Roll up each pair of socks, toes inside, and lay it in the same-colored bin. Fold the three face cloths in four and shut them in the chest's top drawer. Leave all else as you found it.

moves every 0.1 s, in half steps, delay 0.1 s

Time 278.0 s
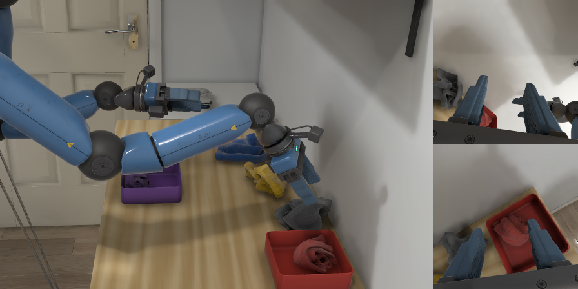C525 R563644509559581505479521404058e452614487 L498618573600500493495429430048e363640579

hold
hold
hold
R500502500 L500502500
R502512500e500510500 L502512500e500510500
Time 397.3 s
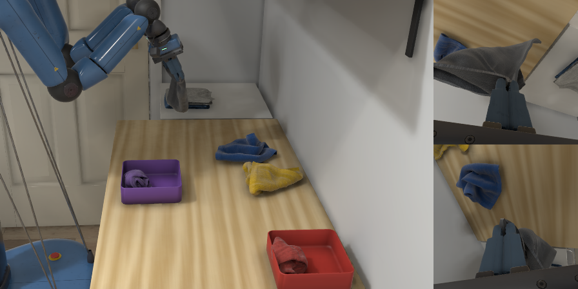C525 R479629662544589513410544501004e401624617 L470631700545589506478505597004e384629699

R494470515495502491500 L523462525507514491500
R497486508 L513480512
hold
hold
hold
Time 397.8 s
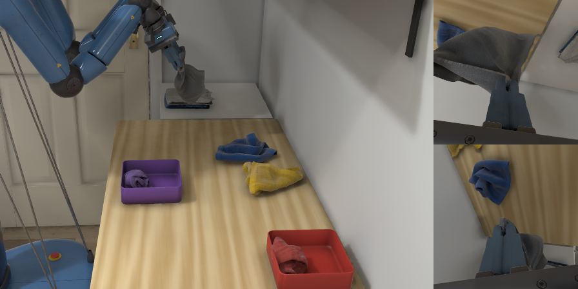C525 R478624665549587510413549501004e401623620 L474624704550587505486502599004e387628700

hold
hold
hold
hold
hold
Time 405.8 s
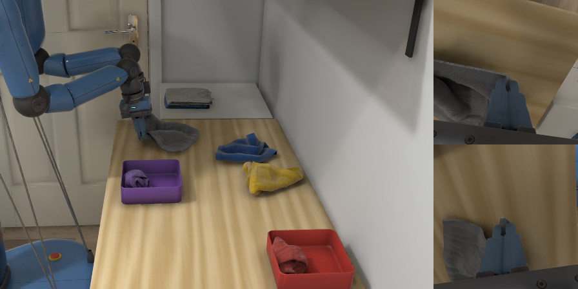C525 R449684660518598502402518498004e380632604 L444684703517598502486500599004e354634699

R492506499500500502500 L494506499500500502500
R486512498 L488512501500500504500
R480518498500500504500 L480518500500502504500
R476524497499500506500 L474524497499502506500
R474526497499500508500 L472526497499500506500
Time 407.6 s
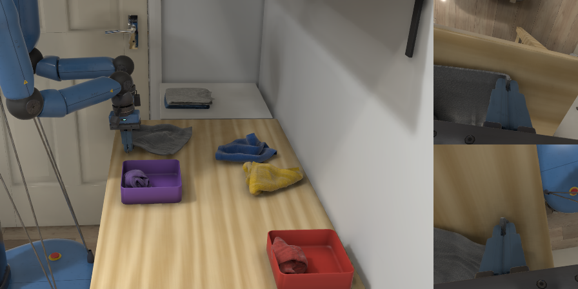C525 R437695658508600501400508498004e377633601 L432695702507600501486500599004e348634699

R500500500500500500508
hold
R500500500
R500500500500500500508
R500498500
hold
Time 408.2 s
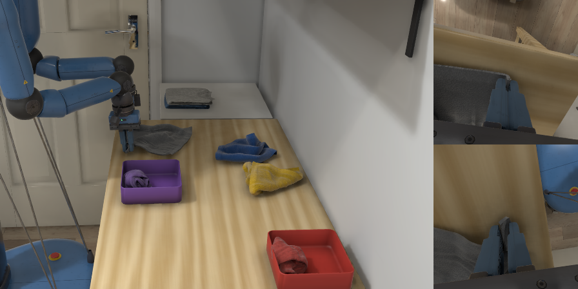C525 R437695658508600501400508498012e377633601 L432695702507600501486500599004e348634699

hold
hold
hold
R500498500500500500507
R498496498
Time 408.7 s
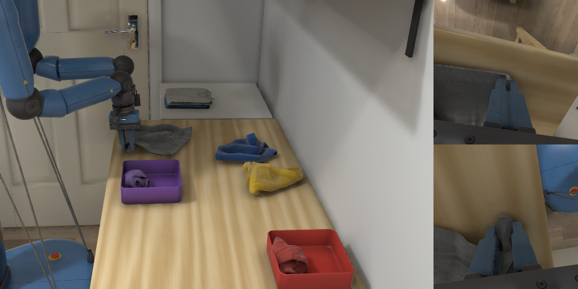C525 R437695658508600501400508498027e377633601 L432695702507600501486500599004e348634699

R497482494500500500506
R491460489
R490450485500504500503
R494456481500510500500
R500464480502518500500
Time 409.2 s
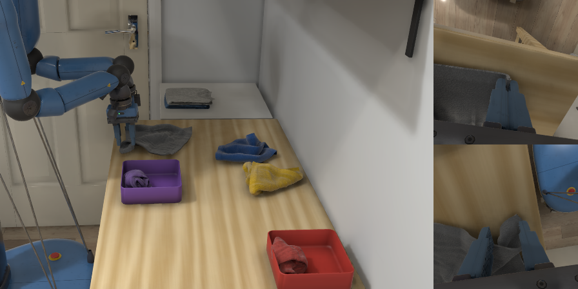C525 R436686656508600501400508500037e374633599 L432695702507600501486500599004e348634699

R502470482502526498500
R502472482502532498500
R504474480504532499500
R506476481504532499500
R505478478502532498500
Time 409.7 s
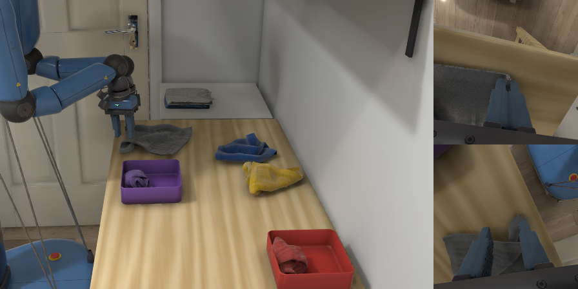C525 R436678650509600502404508527037e372634596 L432695702507600501486500599004e348634699

R507480479502532498500
R509482479504532499500
R511484477504532499500
R513486475502532496500
R515488476502530496500
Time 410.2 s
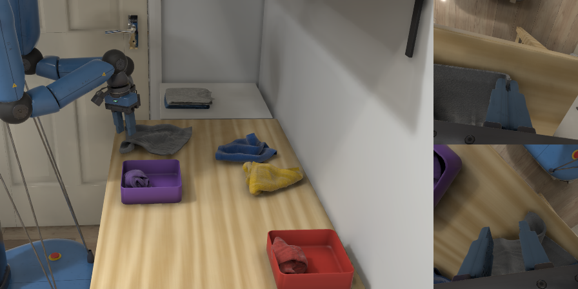C525 R438673645511599502415508553037e371634595 L432695702507600501486500599004e348634699

R517490476504532499500
R517494478504528499500
R514498484502520498500
R509500489500514500500
hold
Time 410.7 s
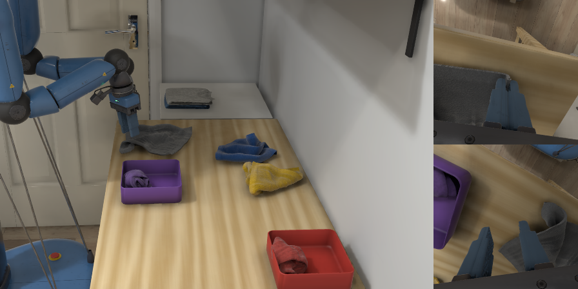C525 R443671639514599502433508573037e371634594 L432695702507600501486500599004e348634699

hold
hold
hold
L500500502500500500510
L500500502500500500514
L500498504
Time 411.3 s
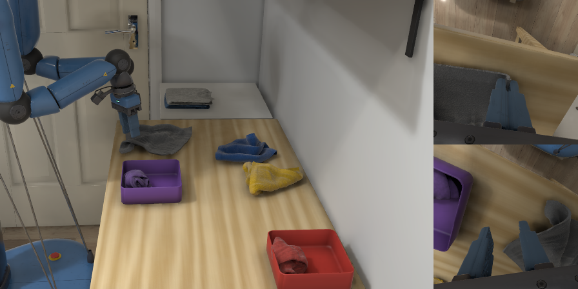C525 R443671638514599501435508575037e371634594 L432695702507600501486500599004e348634699

L499494506500502500527
R504498502 L501478508
R511498505 L507460509500502500519
R521500509500498500500 L517448508500506500500
R529500514500494502500 L523448507500514502500
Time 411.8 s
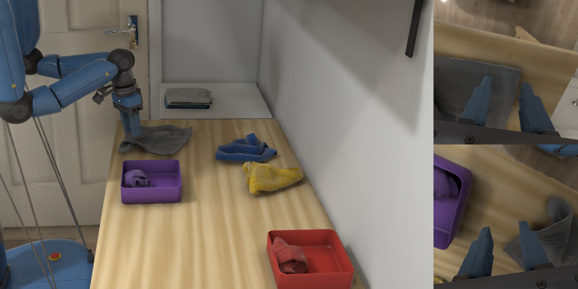C525 R445671639514599501434508575037e372634595 L433689704507600501487500599038e349634699

R530502516500492504500 L528464503502524502500
R528502516500490504500 L530482502502530502500
R527504513500490504500 L530492502501534504500
R525506513498488504500 L530492502501536504500
R523506513498488504500 L532492500500534502500
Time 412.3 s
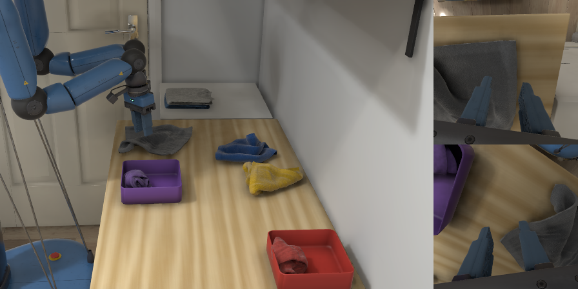C525 R454673643509600501427506568037e382632601 L442682705504600500517499598038e361634700

R521506513499490506500 L534494500500534502500
R521508513499490506500 L534496500502534502500
R523510513500488504500 L536496500502534502500
R521510513500488504500 L536496500500534502500
R519510510499488506500 L536496500500534502500
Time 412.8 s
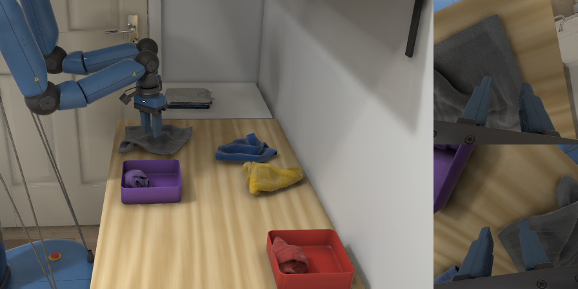C525 R460675647504600501420503560037e390630606 L452680705502600500548499588038e372632700

R519510510497490506500 L536498500502534502500
R519510510498490504500 L536498500502534502500
R517510512500490504500 L536500502500534502500
R517510512502492502500 L536500502500534502500
R517512510502492502500 L536502500500534502500
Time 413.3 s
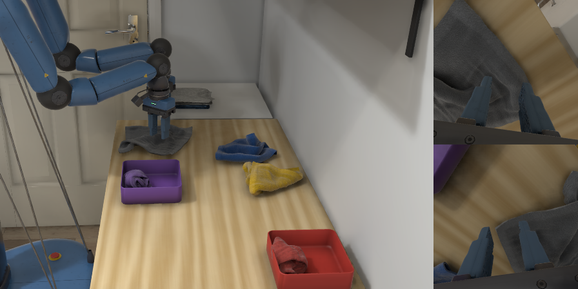C525 R465678650500600500414500552037e396628609 L462680705499600500574501567038e383629701

R517512510502492502500 L536504500500534502500
R515514510502494502500 L536506500500534502500
R515514510502494502500 L538508501498534502500
R513514510502494502500 L538512503498534502500
R513516510502494502500 L538514503500532504500
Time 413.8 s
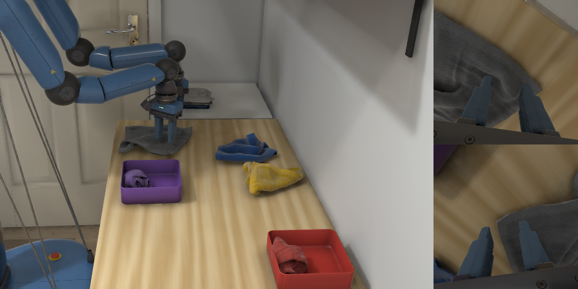C525 R469682653497600501411497546037e400626611 L472682705497600499591503542038e392625701

R513518510500494502500 L538514501500532502500
R513518510502494502500 L538514501500534502500
R513516510502492502500 L538518503500534502500
R511518507502494502500 L540518503498534502500
R509514505502496502500 L532514502498528502500
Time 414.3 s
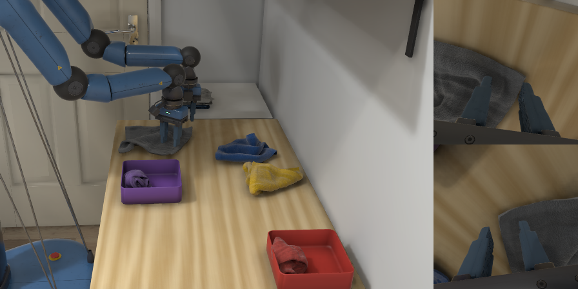C525 R473688656495600502409494540037e407622614 L484688706494600500600506507038e409616702

R506510503500496500500 L522510501500518500500
R502504502 L510504499500508500500
L502500500500502500500
hold
hold
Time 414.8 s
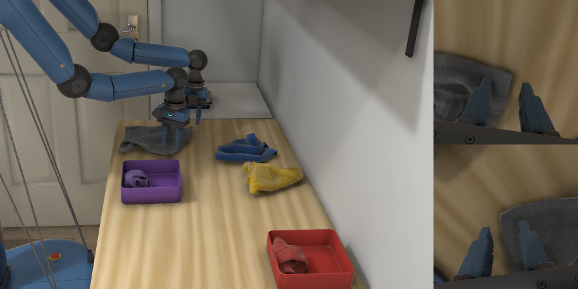C525 R473689656495600502408494538037e408621615 L487689706493600500600507498038e413612702

R498508500 L499508496
R498518500 L499516494
R496524500 L499522494
R496526500 L499526494
R498524500 L499524494
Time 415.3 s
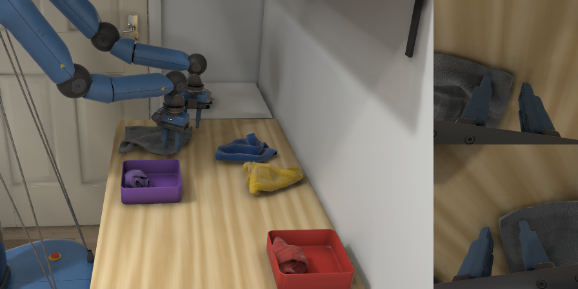C525 R473693656495600502408494539037e408621615 L486693705493600500600507499038e414612702

R500518500 L500518498
R500510500 L500510500
R498506500 L500506500
hold
L498500500
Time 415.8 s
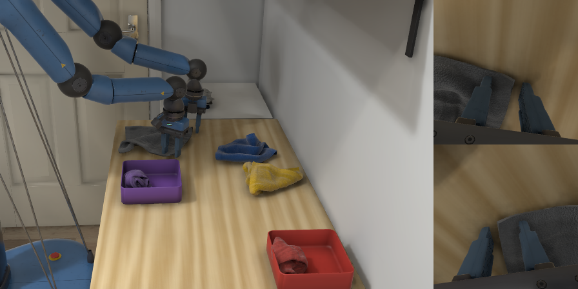C525 R473697656495600502408494538036e408621616 L486697705493600500600507499038e416610702

R500500500
hold
R500500500500500500496 L500500500500500500495
hold
L498500500
hold
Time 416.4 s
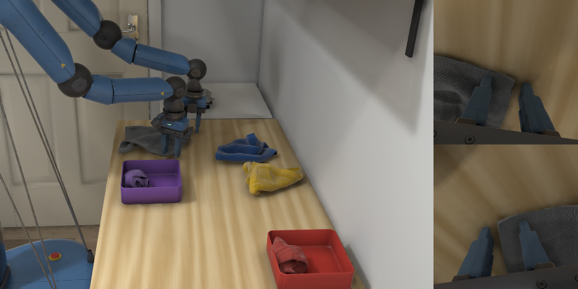C525 R473697656495600502408494538033e408621616 L486697705493600500600507498033e416610702

R498500502500500500495 L500500500500500500494
L498500500
R496500501500500500493 L496500500500500500493
R496500501
R496500501500500500495 L496500501500500500495
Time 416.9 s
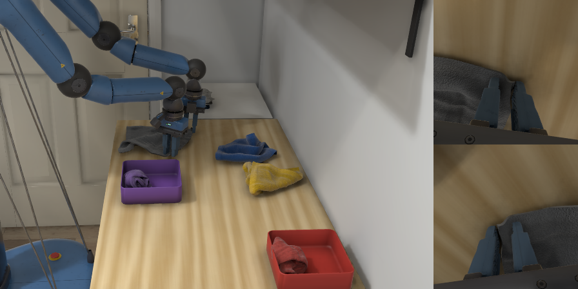C525 R472697656494600502408494539021e408621616 L486697705493600500600507498020e415611702

R496500501 L494500501
R496500501500500500494 L494500499500500498495
R496500501 L496500500
R496500501500500500497 L496500500500500500497
R496500501 L496500501
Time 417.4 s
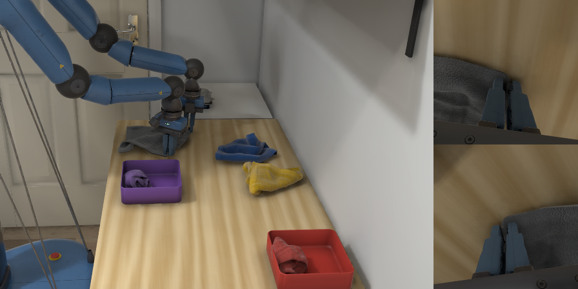C525 R471697657494600503408494538004e407622615 L484697705493600500600507498006e412613701

R496500501 L494500501
R496500501
R496498501 L496500500
R496498501 L496500500
R496500501 L496500500
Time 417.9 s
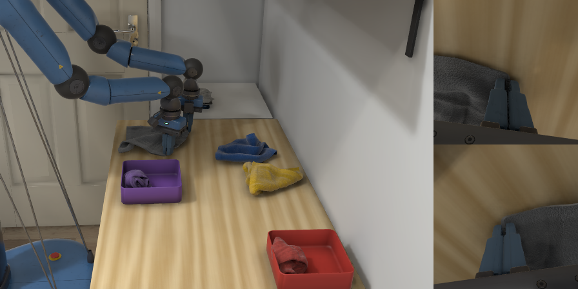C525 R470696657494600503408494538004e406622615 L483697705493600500600507499006e411614701

hold
hold
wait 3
R496486500499494496500 L494486501500504496500
R494470499497488492500 L486472502499508492500
R490454499496482487500 L476456501498512486500
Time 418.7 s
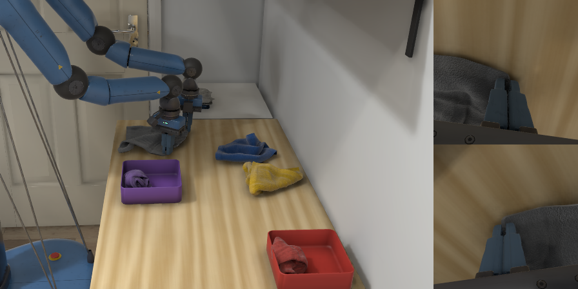C525 R469695657496600502407496536004e403624614 L482695705495600501600505496006e405618701

R486442498496478483500 L469442502498516482500
R486436498496476481500 L464434502498516482495
R484436496494476483500 L464434500498512484500
R484436496496482485500 L462436499498502486500
R482438498498486486500 L460436501500492486500
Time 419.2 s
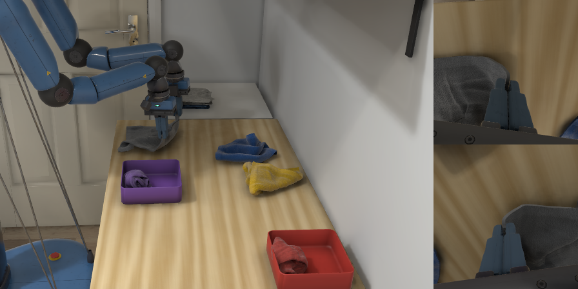C525 R465678657512599498402512516004e393628611 L473678705511599499598489485006e385628701

R478438497498486488500 L456436501500488486500
R476434497499486488500 L454434498499486488500
R476434497499486488500 L454434498498486488500
R478434495498488486500 L456432499498486488500
R478434497500490486500 L458432497500488486500
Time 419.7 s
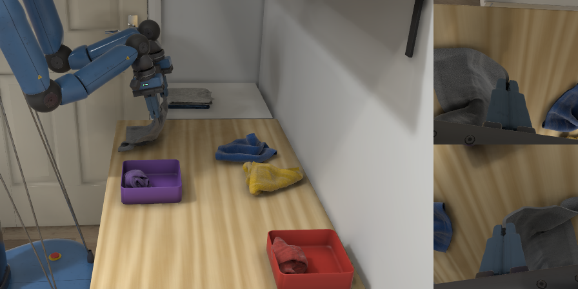C525 R459660656525597500403525503004e386631608 L461660705525597500597475496003e371632700

R478432497500490486500 L462432497500490484500
R478430497500490486500 L464430498500490484500
R480430498500492484500 L464428498500490484500
R480428498500492484500 L466428498502492484500
R480430498500492484500 L468432498502492486500
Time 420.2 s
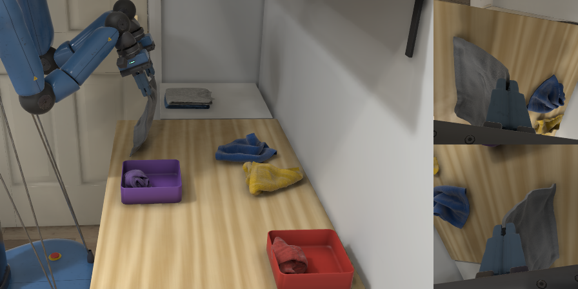C525 R453640655539592503408539494004e383631607 L450640704539592503592461505003e362633700

R486444500502494486500 L476444497499494488500
R492462501501496490500 L484460498499496490500
R496480500 L492478499
hold
hold
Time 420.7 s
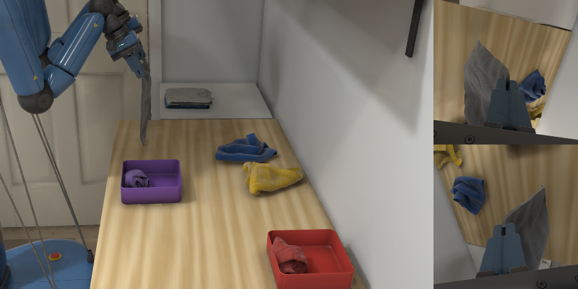C525 R450629655547588505413548490004e382631608 L445629704547588505588453509003e361634699

hold
hold
hold
hold
hold
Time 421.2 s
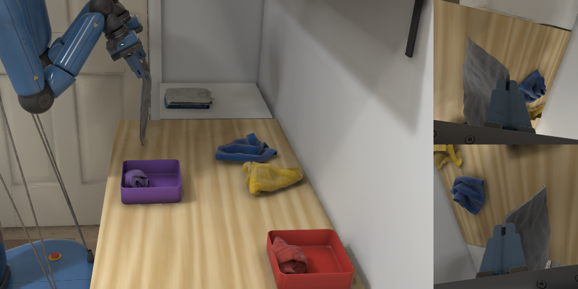C525 R450629655547588505412547491004e382631608 L445629704546588505588453509003e361634699

hold
hold
hold
hold
hold
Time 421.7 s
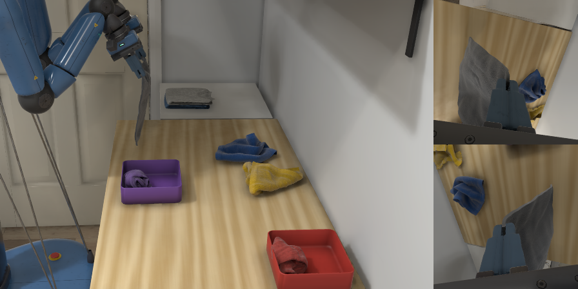C525 R450629655547588505412547491004e382631608 L445629704546588505588453509003e361634699

hold
R504510500 L506510503
R510522499500500502500 L512524503
R518534498 L520536504500500502500
R526542499500498502500 L526544505
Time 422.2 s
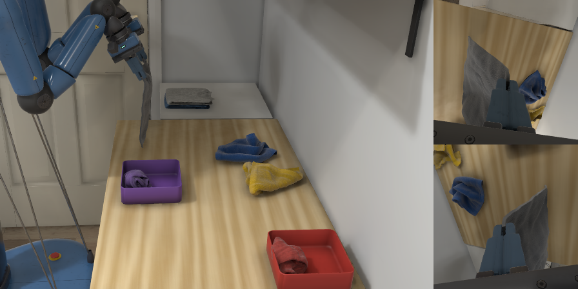C525 R452632655546588505412547491004e382631607 L447633704546589505588454509003e360634699

R532546500499500506500 L532544506500500504500
R534544502499500508500 L534544504499500506500
R538542503499500506500 L538542505499500506500
R540540505499500506500 L540540505499500508500
R542536505499500508500 L540536505499498508500
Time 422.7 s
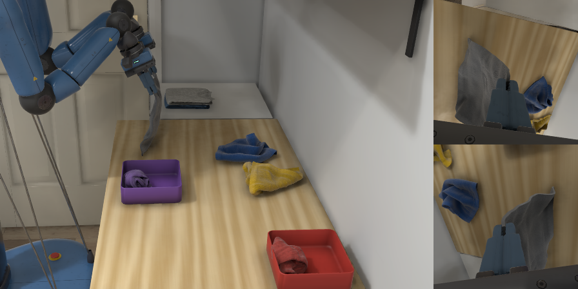C525 R461644655542591504410542490004e384631607 L455644706542591504590458509003e363633700

R542536503499500508500 L540536505499498508500
R540536503499500508500 L540536505499500508500
R540536505499500510500 L542534505499500510500
R542534505499500510500 L542534505499500510500
R542534503501500510500 L542534505499500510500
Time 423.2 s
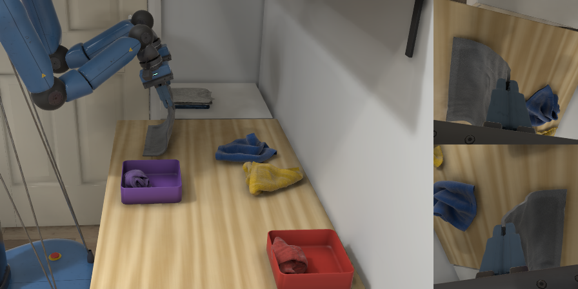C525 R473656656533594503406533490004e394628611 L468655707533594503594467510003e377631701

R542532505501500512500 L542534505499500512500
R544532505499500512500 L542532503501500512500
R544532505499500510500 L544532503501500512500
R544530503499500510500 L544532505499500510500
R544528503499500510500 L544530505499500510500
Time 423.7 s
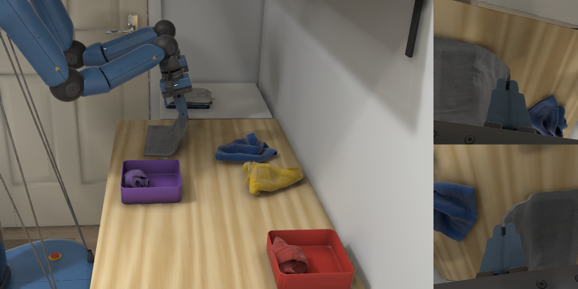C525 R484664658523597502403524490004e404623615 L479664708523597503597477510003e388627701

R544526505499500510500 L544526503499500510500
R536522504499500508500 L536520502499500510500
R526514503499500506500 L524514503499500506500
R512506501 L512506501
L502500500
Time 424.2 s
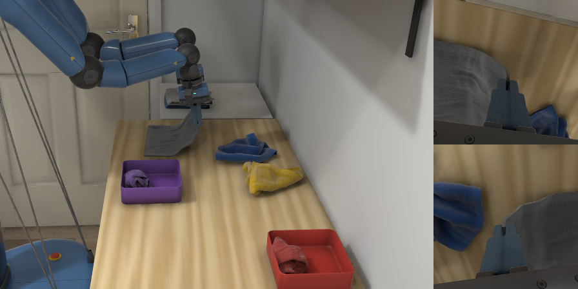C525 R495671659514599501402514489004e417614619 L490671709514599502598486510003e402620703

L498498500500500500500
hold
hold
L500500500500500502500
R494498499 L494498501500500500500
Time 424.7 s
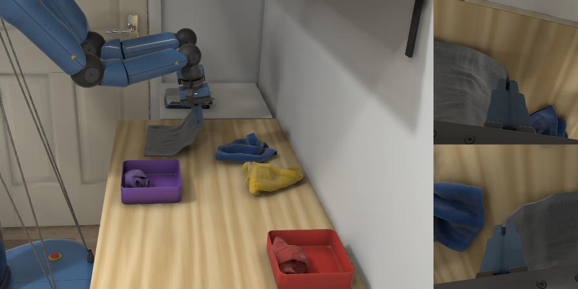C525 R495671659515599501402515489004e417615619 L490671709514599502598486510003e402620703

R484494498500500496500 L486494502500502496500
R470492498501502490500 L471490503501502492500
R456490497501502488500 L459490503501502488500
R448492496502502486500 L453492502502502486500
R450496498502504484500 L455496503502504484500
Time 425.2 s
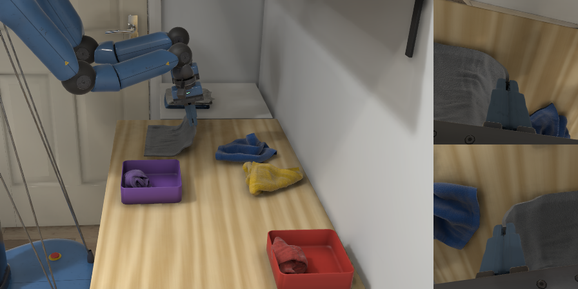C525 R488669658522598502403522490004e405623615 L483670710521598502597479509003e390627702

R452504496502504482500 L457504503500504482500
R454512496500502482500 L457512503500502482500
R454518496500502480500 L458518501502502480500
R456522497502502480500 L458522499503502478500
R456526495502500480500 L458524499501502478500
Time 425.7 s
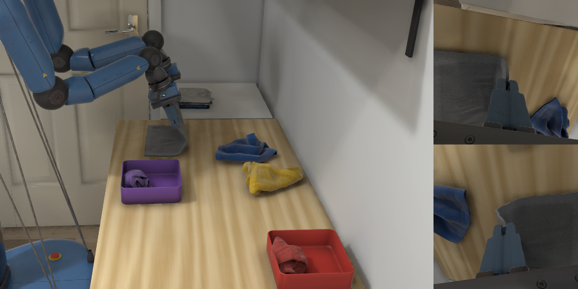C525 R476672658537593503407537493004e390629609 L472672711536593503593464506003e373632701

R458526495500500480500 L462526499500500480500
R460530495500502482500 L464528500502500482500
R464534496502502482500 L466532500502502482500
R466536496502500482500 L468536500500502482500
R466538496500500484500 L468538500500500482500
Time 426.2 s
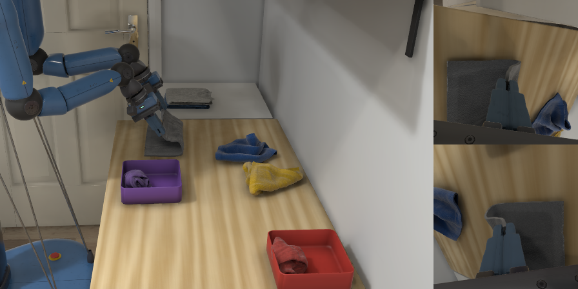C525 R465680656554584504416554495004e375633599 L461680710553585503585447504003e351634699

R466540496500502486500 L468540498502500484500
R468542496501502488500 L468540498501500488500
R474538497501500492500 L474536499501500492500
R482530498499500496500 L482530500
R488520497498500498500 L488520501500500498500
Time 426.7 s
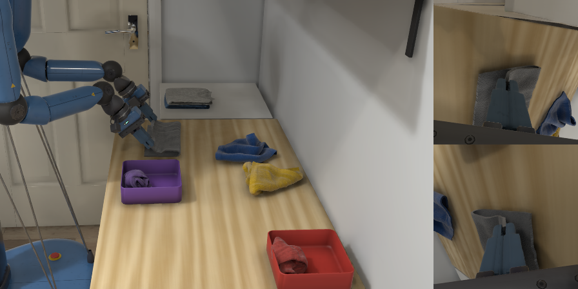C525 R455691656564577504423564496004e368634592 L453691710563577503577437504003e337632697

R496508498
hold
R500500500
hold
L498500500
R498500498 L496500498
